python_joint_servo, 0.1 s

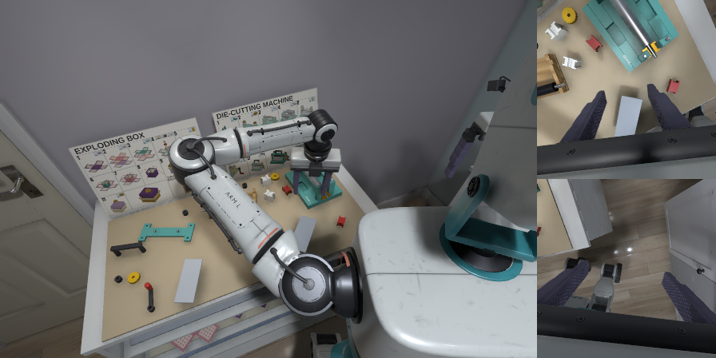R joints 122 51 -94 111 -63 102 -119, 380 -221 257, 0 0 -100, 2 -100 0, 128. L joints 114 47 -106 117 99 -85 -115, 419 201 142, 10 4 -99, -3 -100 -5, 72. Torso joints 350. Base. Camera -136 272 784, 68 6 -73, 3 -100 -6
right.servo_j([2.132, 0.896, -1.644, 1.941, -1.102, 1.778, -2.079])
right.gripper.move(0.128)
left.servo_j([1.995, 0.827, -1.851, 2.040, 1.731, -1.481, -2.007])
left.gripper.move(0.072)
torso.move(0.350)
base.move(0.000, 0.000, 0.000)

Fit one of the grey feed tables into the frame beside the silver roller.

right.servo_j([2.133, 0.896, -1.644, 1.942, -1.102, 1.779, -2.078])
left.servo_j([1.981, 0.928, -1.868, 2.192, 1.737, -1.467, -2.110])
